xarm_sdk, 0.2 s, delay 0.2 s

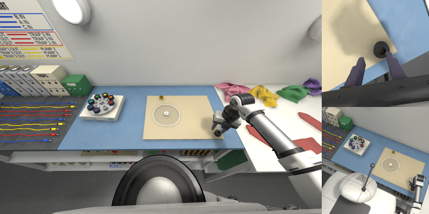R 528 -331 61, 0 1 -100, -39 -92 0, 44. Base. Head -2 50. Camera 247 -3 599, 64 -2 -76, -3 -100 0
arm.set_servo_cartesian([528.5, -331.3, 60.8, -179.7, 0.3, -22.7])
arm.set_gripper_position(341)
base.move(0.0, 0.0, 0.0)
head.move(-1.9, 49.9)

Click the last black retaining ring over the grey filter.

arm.set_servo_cartesian([524.1, -345.2, 49.2, -180.0, 0.2, -22.8])
head.move(-1.8, 49.8)
